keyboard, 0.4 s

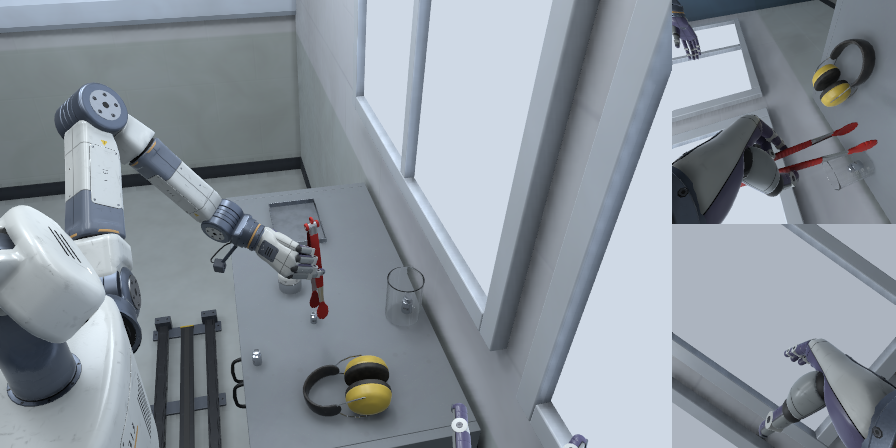R 184 510 337, 40 -17 90, 90 -12 -43, 96, tips 15 -12 123, 21 106 124, 4 106 125, -13 107 122, -28 104 102. L -44 803 934, 79 48 39, -44 -1 90, 17, tips 15 -22 125, 15 -64 126, 6 -43 72, -10 -41 63, -22 -40 58. Base. Camera 1953, 0 59 81, 100 0 0

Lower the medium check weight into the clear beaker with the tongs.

L> a83 f26 s34 k1 e7 j2 x15
